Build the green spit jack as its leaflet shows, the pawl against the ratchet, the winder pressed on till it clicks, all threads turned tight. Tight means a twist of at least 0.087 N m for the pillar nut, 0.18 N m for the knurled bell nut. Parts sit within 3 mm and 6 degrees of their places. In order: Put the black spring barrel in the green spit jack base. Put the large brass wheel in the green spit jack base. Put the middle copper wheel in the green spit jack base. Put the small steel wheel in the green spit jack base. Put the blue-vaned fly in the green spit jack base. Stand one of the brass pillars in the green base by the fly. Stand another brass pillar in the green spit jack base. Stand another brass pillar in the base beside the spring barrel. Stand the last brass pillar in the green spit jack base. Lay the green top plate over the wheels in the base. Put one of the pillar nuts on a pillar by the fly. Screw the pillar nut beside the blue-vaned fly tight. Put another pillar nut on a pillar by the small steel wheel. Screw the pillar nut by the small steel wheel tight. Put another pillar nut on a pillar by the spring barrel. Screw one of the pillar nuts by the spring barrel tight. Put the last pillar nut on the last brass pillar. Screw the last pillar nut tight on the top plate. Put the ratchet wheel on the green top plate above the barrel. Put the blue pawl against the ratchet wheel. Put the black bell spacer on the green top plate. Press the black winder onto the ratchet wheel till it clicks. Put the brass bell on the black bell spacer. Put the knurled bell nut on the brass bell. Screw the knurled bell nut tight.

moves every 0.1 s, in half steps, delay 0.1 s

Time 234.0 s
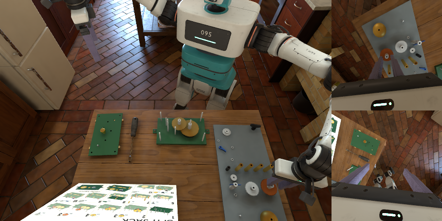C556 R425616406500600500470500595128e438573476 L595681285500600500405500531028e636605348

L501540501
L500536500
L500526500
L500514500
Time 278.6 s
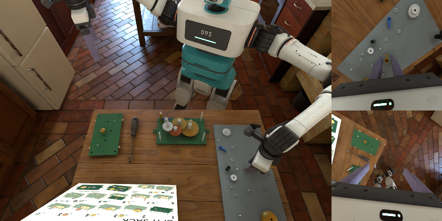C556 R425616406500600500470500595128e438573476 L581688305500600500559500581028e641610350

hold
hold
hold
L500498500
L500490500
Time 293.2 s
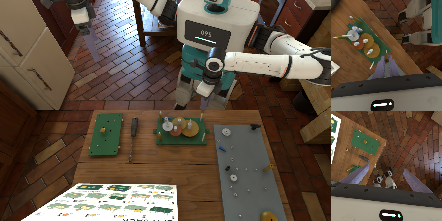C556 R425616406500600500470500595128e438573476 L539667367500600500558500581013e610592346

L500506500
hold
hold
L500514500
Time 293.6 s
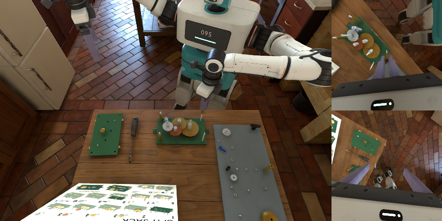C556 R425616406500600500470500595128e438573476 L539668367500600500558500581013e610592345

L500528500
L500546500
L500560500
L500562500
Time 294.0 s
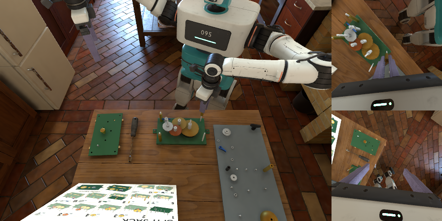C556 R425616406500600500470500595128e438573476 L539676367500600500558500581013e609597344

L500554500e492520494
L500538500
L500520500500500500510
L500508500500500500508
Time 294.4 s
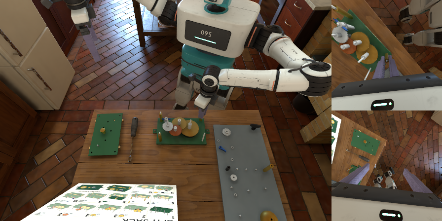C556 R425616406500600500470500595128e438573476 L539687367500600500559500581013e607601343

hold
hold
hold
hold
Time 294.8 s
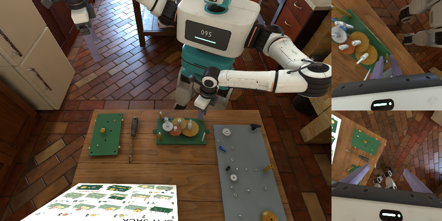C556 R425616406500600500470500595128e438573476 L539687367500600500559500581021e607601343

L500498500
L500488500
L500476500
L500454500
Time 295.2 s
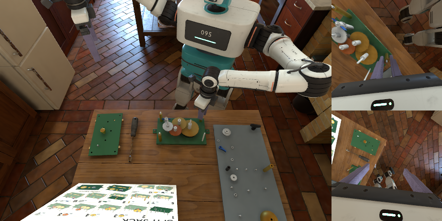C556 R425616406500600500470500595128e438573476 L539686367500600500559500581021e607600343

L501434499
L509420489
L520416478e541464513
L542434460500500500500
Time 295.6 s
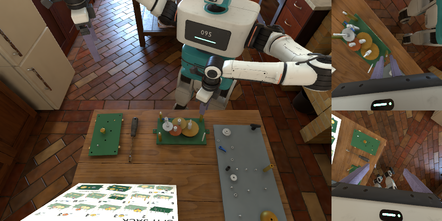C556 R425616406500600500470500595128e438573476 L540670365500600500559500581021e614593345

L557460444500500500506
L566488433
L569504427
L570514426
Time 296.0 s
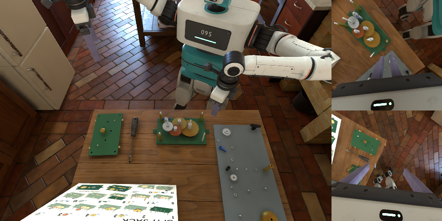C556 R425616406500600500470500595128e438573476 L553663353499600500559500581023e631596348

L572516427e563524519
L572516427e558520522
L572514427
L572514427
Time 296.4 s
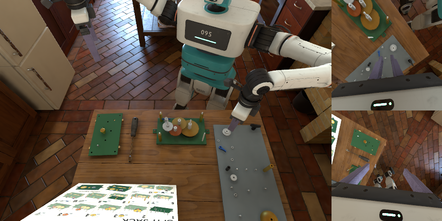C556 R425616406500600500470500595128e438573476 L569666336499600500559500581027e644602353

L572514427
L572514427
L570514426
L567514429
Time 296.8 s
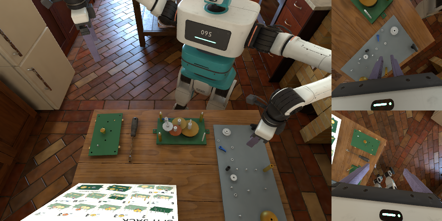C556 R425616406500600500470500595128e438573476 L585670320499600501559500581027e652607357

L565514432e511502509
L557512441
L545512454
L527522474
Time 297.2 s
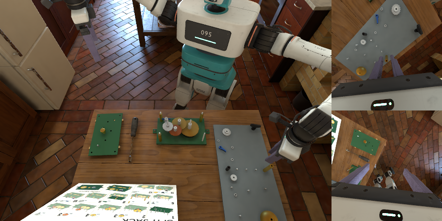C556 R425616406500600500470500595128e438573476 L599672307499600501558500581027e653608358

L510528487
L501520496
L500512500
hold
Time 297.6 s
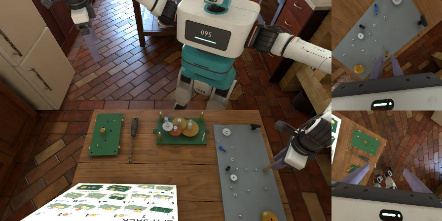C556 R425616406500600500470500595128e438573476 L601677304500600500559500581027e654609358

hold
hold
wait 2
L499512499
L499524499
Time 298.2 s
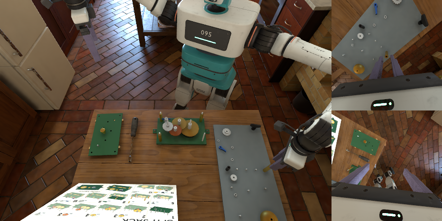C556 R425616406500600500470500595128e438573476 L601678304500600500559500581027e653610358

L500534500
L500540500
L500536500
L500526500
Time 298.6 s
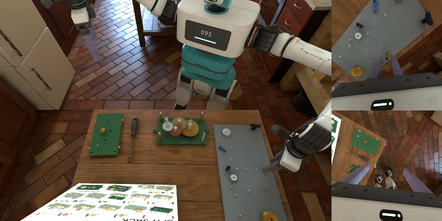C556 R425616406500600500470500595128e438573476 L601686304500600500559500581027e653612357

L500514500
hold
hold
L500500500500500500472
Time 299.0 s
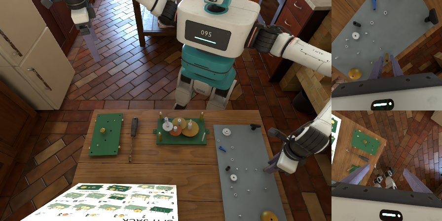C556 R425616406500600500470500595128e438573476 L601688304500600500558500581027e653612357

hold
hold
hold
hold
hold
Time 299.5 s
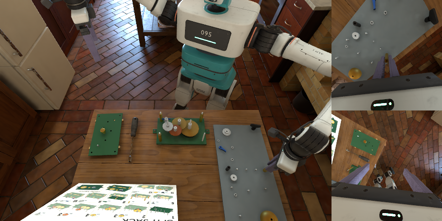C556 R425616406500600500470500595128e438573476 L601688304500600500558500581013e653612357

L500498500
L500490500
L500480500
L499468501
L493458504
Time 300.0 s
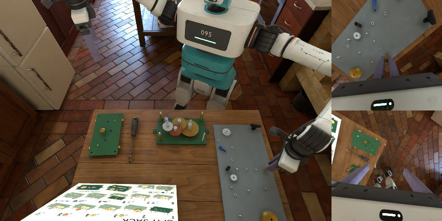C556 R425616406500600500470500595128e438573476 L601684304500600500559500581013e653611358

L479454512
L461454523
L444464532
L429474539e473478484
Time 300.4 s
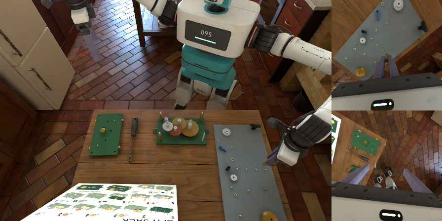C556 R425616406500600500470500595128e438573476 L593675308500600500558500581013e651609356

L417478547e464474480
L412476550e455476477
L409476552e452478477
L409474552e448476478
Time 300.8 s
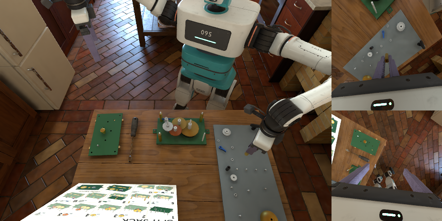C556 R425616406500600500470500595128e438573476 L574670319500600500558500581013e641603351

L410476554e439476478
L409476552e434474481
L407474551
L410476551
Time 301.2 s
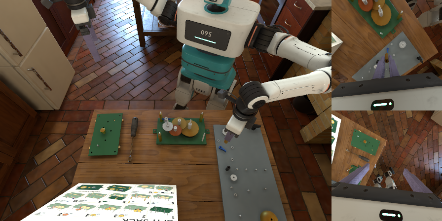C556 R425616406500600500470500595128e438573476 L553664331501600500558500581013e627597347

L422480546
L436486537
L459504523
L479520512
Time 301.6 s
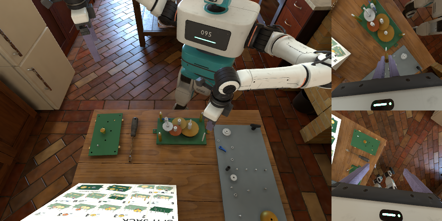C556 R425616406500600500470500595128e438573476 L539662339501600500558500581013e614594345

L491520506
L499512501
L500506500
hold
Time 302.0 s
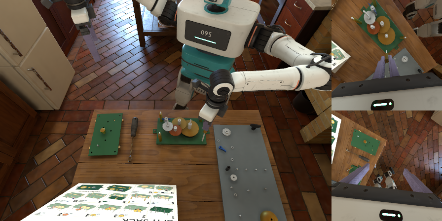C556 R425616406500600500470500595128e438573476 L538665340500600500558500581013e613596344

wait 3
L501502499
L501506499
L500510500
L499510501
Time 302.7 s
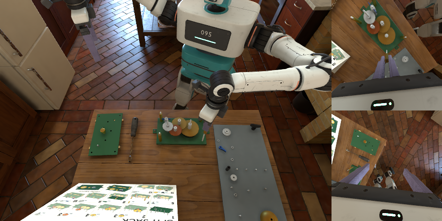C556 R425616406500600500470500595128e438573476 L538666339500600500559500581013e613596344

L499510501
L500508500
L501506499
hold
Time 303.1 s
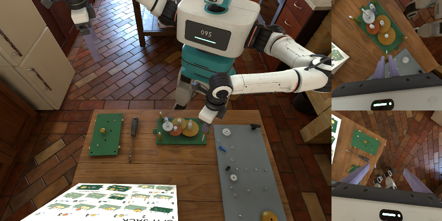C556 R425616406500600500470500595128e438573476 L538668340500600500559500581013e613597344

hold
hold
L500512500e497498500
L500528500
